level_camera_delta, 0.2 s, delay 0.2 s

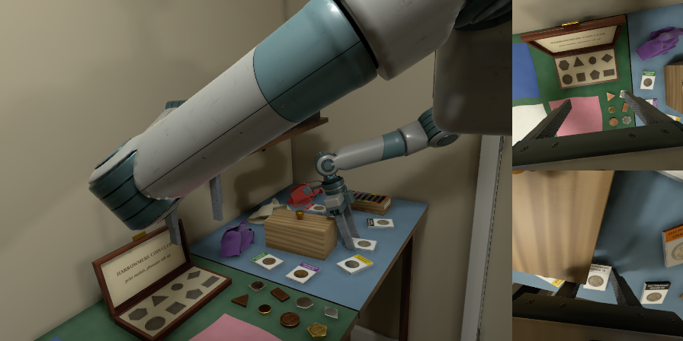R 258 574 1041, 28 95 -13, 44 0 90, 60. L -166 372 793, 0 100 0, 60 0 80, 128. Base. Camera 589, -2 30 95, 100 8 0

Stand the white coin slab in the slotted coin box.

R501491499500500500494 L500500500 B500500500
